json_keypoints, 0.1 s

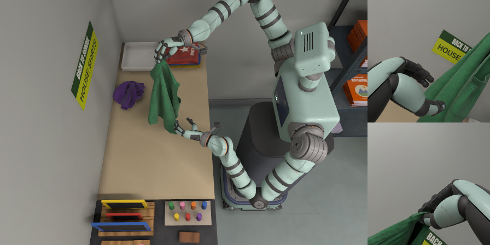R 595 -46 1395, 60 47 -65, 61 25 75, 0, tips 11 32 105, 18 40 105, 3 39 106. L 509 70 1147, 39 -90 -18, -92 -38 -11, 37, tips 13 -15 104, 18 -64 106, 3 -65 105. Base. Camera 491 667 2129, 1 -52 -86, -100 0 -1
{"right": {"points": [522.9, -102.7, 1472.9, 589.2, -49.0, 1388.0, 601.4, -43.9, 1403.0], "thumb": [11.4, 31.6, 104.8], "index": [18.1, 40.1, 104.8], "middle": [3.1, 38.9, 105.9]}, "left": {"points": [462.3, 178.3, 1169.0, 482.7, 59.3, 1143.8, 535.6, 80.9, 1149.9], "thumb": [12.7, -14.5, 104.4], "index": [17.8, -64.5, 105.6], "middle": [3.4, -64.7, 105.0]}, "base": [0.0, 0.0, 0.000]}

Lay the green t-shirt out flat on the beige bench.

{"right": {"points": [521.9, -104.2, 1470.6, 590.8, -48.9, 1388.7, 603.1, -45.2, 1404.0], "thumb": [14.9, 55.5, 94.3], "index": [15.5, 25.9, 98.2], "middle": [4.4, 31.3, 101.1]}, "left": {"points": [457.9, 180.0, 1161.4, 480.2, 61.2, 1136.1, 533.1, 84.0, 1142.2], "thumb": [12.8, -14.3, 104.4], "index": [17.7, -65.0, 105.5], "middle": [3.4, -64.8, 105.0]}, "base": [-0.1, -0.1, 0.000]}
